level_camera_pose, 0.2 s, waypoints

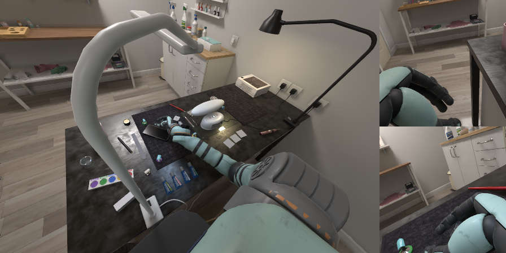R -122 522 486, -88 43 22, 25 0 97, 10, tips 12 23 105, 13 55 105, 6 37 62. L -457 462 -25, 37 82 44, 76 0 -64, 17, tips 13 -24 104, 20 -54 105, 6 -54 106. Base. Head -40 41. Camera 578, 8 74 67, 99 -11 0
R469630372412543522525500597010t500500500i500500500m500500500 L386615244537582544576500436017t500500500i500500500m500500500 B500500500 E500500

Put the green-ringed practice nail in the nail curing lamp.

R464633376411543517519500598010m500500499 Lm500499499 E501500
